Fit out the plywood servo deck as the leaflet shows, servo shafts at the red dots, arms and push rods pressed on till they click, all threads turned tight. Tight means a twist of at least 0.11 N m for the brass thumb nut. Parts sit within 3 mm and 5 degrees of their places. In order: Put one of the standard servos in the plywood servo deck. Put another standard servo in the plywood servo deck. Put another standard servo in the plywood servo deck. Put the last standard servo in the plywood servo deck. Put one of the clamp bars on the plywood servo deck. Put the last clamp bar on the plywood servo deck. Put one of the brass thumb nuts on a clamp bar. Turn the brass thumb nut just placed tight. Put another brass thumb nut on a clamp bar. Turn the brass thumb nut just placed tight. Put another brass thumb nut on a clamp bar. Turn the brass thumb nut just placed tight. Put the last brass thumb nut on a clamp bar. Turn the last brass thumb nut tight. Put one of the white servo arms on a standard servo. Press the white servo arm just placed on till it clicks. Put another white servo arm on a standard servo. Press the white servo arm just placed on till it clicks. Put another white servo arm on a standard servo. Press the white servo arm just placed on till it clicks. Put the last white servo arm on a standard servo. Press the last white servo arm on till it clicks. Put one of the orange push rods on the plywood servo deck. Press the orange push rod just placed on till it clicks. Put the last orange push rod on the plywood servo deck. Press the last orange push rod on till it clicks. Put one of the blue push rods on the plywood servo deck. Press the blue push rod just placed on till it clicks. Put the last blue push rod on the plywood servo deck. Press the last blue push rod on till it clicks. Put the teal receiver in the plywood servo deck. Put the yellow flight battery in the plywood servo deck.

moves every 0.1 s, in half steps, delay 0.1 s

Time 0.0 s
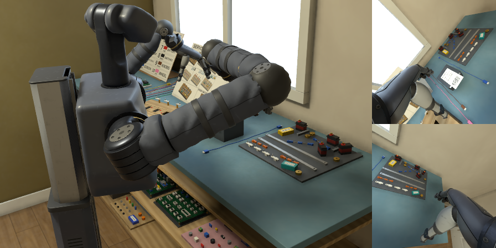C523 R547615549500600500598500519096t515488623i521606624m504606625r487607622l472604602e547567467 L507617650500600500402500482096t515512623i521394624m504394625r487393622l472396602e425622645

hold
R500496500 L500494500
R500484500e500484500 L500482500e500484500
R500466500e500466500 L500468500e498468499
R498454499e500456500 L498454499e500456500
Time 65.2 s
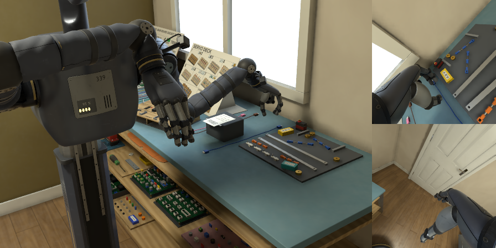C523 R495590464500600499553500415096t515488623i521606624m504606625r487607622l472604602e418542435 L583656645497600500405497470035t515478624i524428625m506428625r490460566l479461559e495640611

L564502511501482498500t500495499i500502499m500503499r500500499l500500499
L583502510501476498500t500501500i500499500m500501500r500500501l500500501
L594504508501472498500t500496500i500502500m500503500r500500499l500500499
L595506506501472498500t500502501i500500501m500499501r500500501l500500501
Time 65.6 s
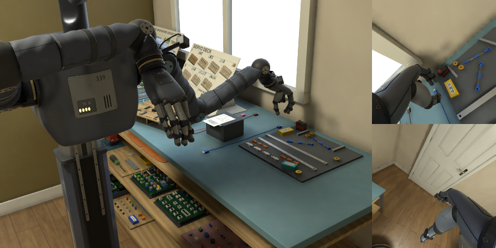C523 R494590465500600499553500415096t515488623i521606624m504606625r487607622l472604602e418542435 L599657648499600499410499456029t515475624i524430625m506431625r490460566l478461559e506636610

L583510506501476498500t500498500m500501500r500500499l501500500
L564514506502480497500t500502500m500498500r500500501
L545518504502486497500t500502500
L523518500501492498500
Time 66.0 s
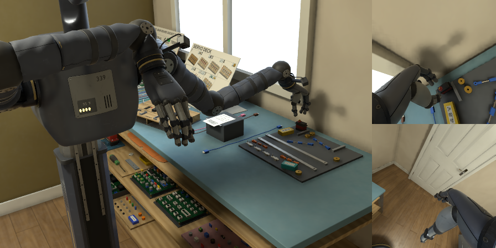C523 R495590465500600499553500415096t515488623i521606624m504606625r487607622l472604602e418542435 L615659649500600500419500441029t515474624i524430626m506431625r490460566l479461559e521629608

L507516500
hold
L500504500
hold
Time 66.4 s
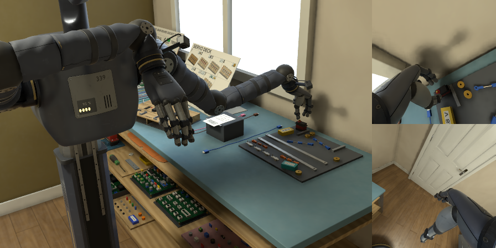C523 R495590465500600499553500415096t515488623i521606624m504606625r487607622l472604602e418542435 L617662649500600500420500440031t515476624i524430626m506430625r490460566l479461559e524628606

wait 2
L498506499
L498512499
L498522499
L500526500
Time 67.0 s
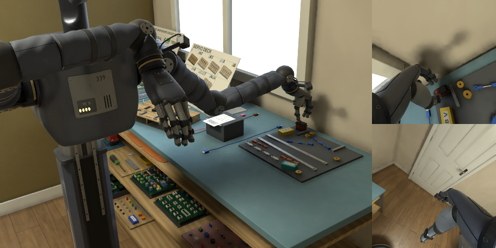C523 R494590465500600499553500415096t515488623i521606624m504606625r487607622l472604602e418542435 L617663649500600500420500440031t515476624i524430626m506430625r490460566l479461559e524629606

L500526500
L500520500
L498512499
L498506499
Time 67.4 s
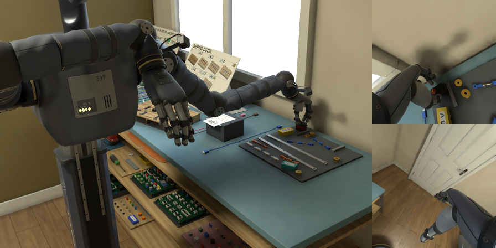C523 R495590465500600499553500415096t515488623i521606624m504606625r487607622l472604602e418542435 L617669649500600500420500440031t515476624i524430626m506430625r490460566l479461559e524629605

hold
hold
hold
Lt500496500i500506500m500505500
L500500500
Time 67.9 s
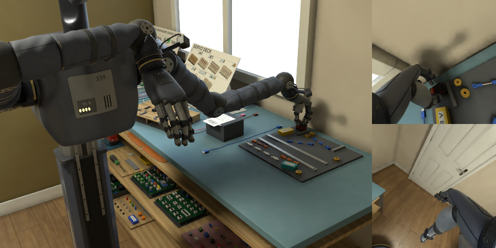C523 R495590465500600499553500415096t515488623i521606624m504606625r487607622l472604602e418542435 L617669649500600500420500440031t515476624i524430626m506430625r490460566l479461559e523630605

Li500506500m500505500
Lt500497500i500506500m500505500
Lt500497500i500506500m500505500
Lt500497500i500506500m500505500
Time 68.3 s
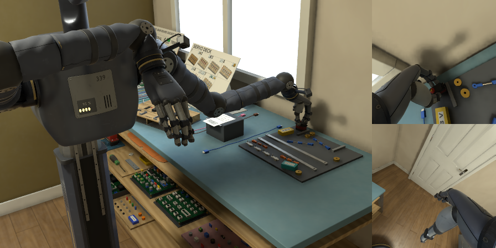C523 R495590465500600499553500415096t515488623i521606624m504606625r487607622l472604602e418542435 L617670649500600500420500440019t515472624i524438626m506437625r490460566l479461559e523630605

Lt500501500i500501499m500505500
Lt500497499i499503499m500501499
Lt501492498i499504498m500502498r500500498l500500499
Lt501487497i499506499m500503498r500500497l500500497
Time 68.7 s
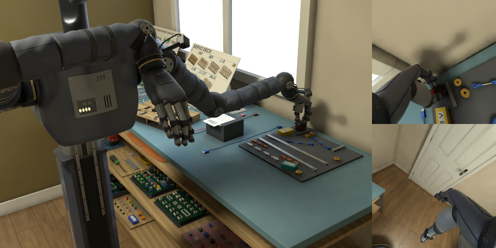C523 R495590465500600499553500415096t515488623i521606624m504606625r487607622l472604602e418542435 L617669649500600500420500440017t515473624i524440625m506440625r490460566l479461559e523630605

hold
Li499506498m500505498r500500497
Lt501489497i499507498r500500497l501499498
Ll501499498
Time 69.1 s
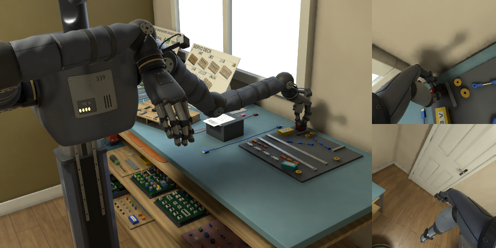C523 R494590465500600499553500415096t515488623i521606624m504606625r487607622l472604602e418542435 L617669649500600500420500440015t515471624i524441626m507439625r490460563l479461556e523630605

Li499506498r500500497l501499498
Lr500500497l500500498
L500498500
L500492500r500499497l500500498
L500482500
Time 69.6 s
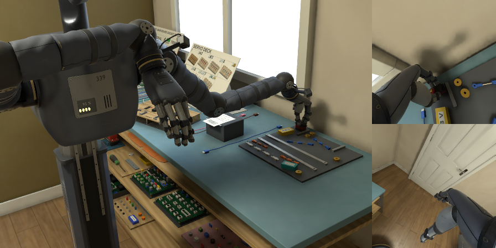C523 R495590465500600499553500415096t515488623i521606624m504606625r487607622l472604602e418542435 L617669649500600500420500440015t515471624i524441626m507439625r491460559l479460553e523630605

L500470500
L498456499r499499499l500499499
L499444497
L500438493500502500500
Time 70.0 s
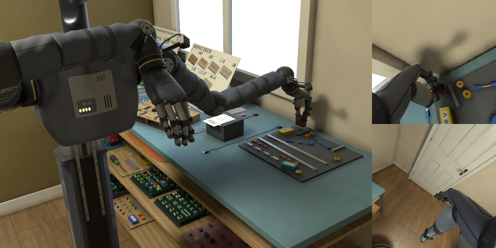C523 R495590465500600499553500415096t515488623i521606624m504606625r487607622l472604602e418542435 L617662649500600500420500440015t515471624i524441626m507439625r490459557l479459552e524629606

L499442478500506500500t502489497r500498499l500499499
L497452458499510502500
L496468434499514502500
L496482411500520500500
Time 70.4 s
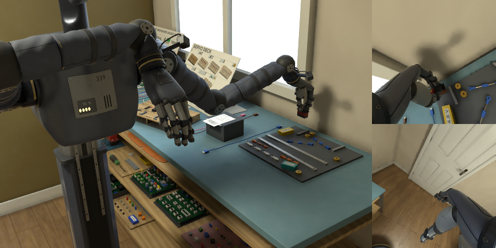C523 R495590465500600499553500415096t515488623i521606624m504606625r487607622l472604602e418542435 L617651642500600500417500444015t515471624i524440626m507439625r490457556l478458551e524628607

L494492394500524500500
L494498386500526500500
L495500385499526502500
L495500385499526502500e492518483
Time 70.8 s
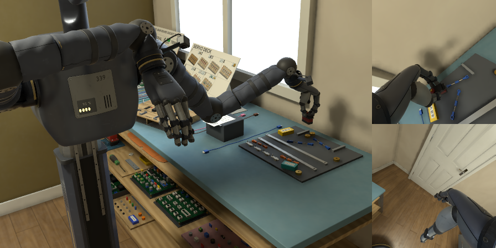C523 R495590465500600499553500415096t515488623i521606624m504606625r487607622l472604602e418542435 L616649620500600501409501459015t515471624i524440626m507439625r490457556l478458551e521634602

L495498392500526500500
L495498404498524499500
L496500425497518501500
L496500449499512502500
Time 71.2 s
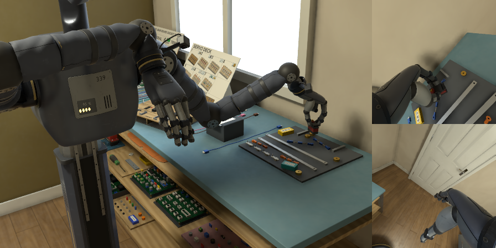C523 R495590465500600499553500415096t515488623i521606624m504606625r487607622l472604602e418542435 L615649598500600501403501476015t515471624i524440626m507439625r490457556l478458551e520637598

L499498471
L500498488498502499500
hold
hold
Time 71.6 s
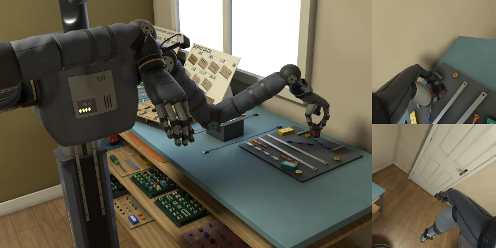C523 R495590465500600499553500415096t515488623i521606624m504606625r487607622l472604602e418542435 L615649592500600500402500480015t515471624i524440626m507439625r490457556l478458551e520638596

hold
B495500500
B486500500
B475500500
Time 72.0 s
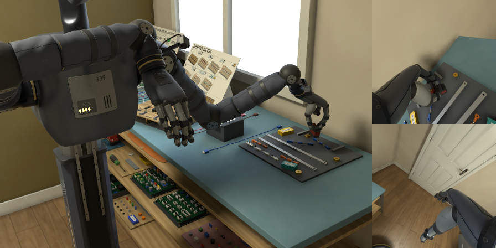C523 R494590465499600500553500415096t515488623i521606624m504606625r487607622l472604602e417542436 L614649593500600500402500480015t515471624i524440626m507439625r490457556l478458551e520638597

B466500500
B457500500
B449500499
B443500499
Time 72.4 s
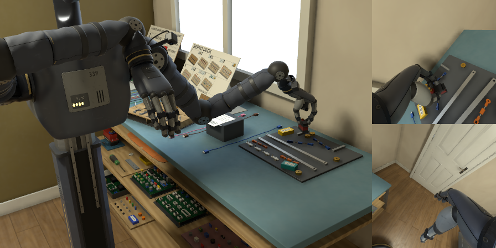C523 R487590477500600500553500415096t515488623i521606624m504606625r487607622l472604602e410542448 L607649605500600500402500480015t515471624i524440626m507439625r490457556l478458551e513638609

B438500499
B434500499
B431500499
B430500500
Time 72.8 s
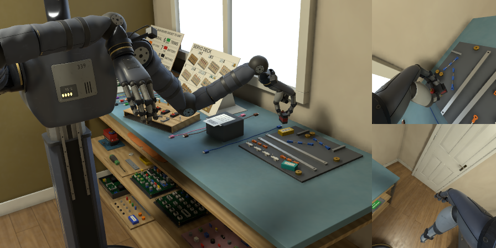C523 R471590502500600500553500415096t515488623i521606624m504606625r487607622l472604602e396542470 L591649630500600500402500480015t515471624i524440626m507439625r490457556l478458551e499638631

B431500500
B434500499
B438500499
B444500499
